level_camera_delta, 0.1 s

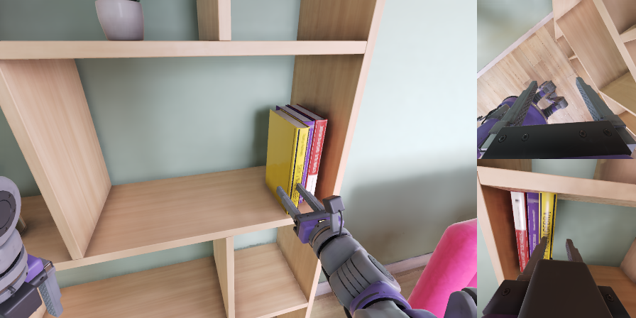R 122 312 450, -25 -2 97, -97 0 -25, 39. L -290 362 166, -20 98 6, 26 -1 97, 80. Head -15 27. Camera 1321, 0 45 89, 100 0 0

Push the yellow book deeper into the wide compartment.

R494500521500500500500 L500500500500500500500
